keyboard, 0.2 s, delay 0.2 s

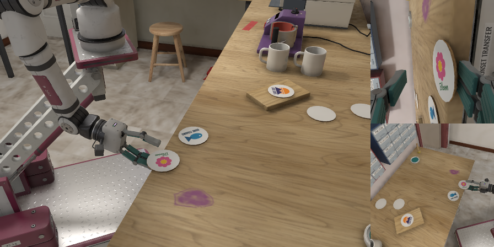R -102 604 721, 92 26 -30, -25 97 9, 68. Camera 630, -1 58 82, 100 2 0

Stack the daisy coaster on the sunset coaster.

> r1 x40
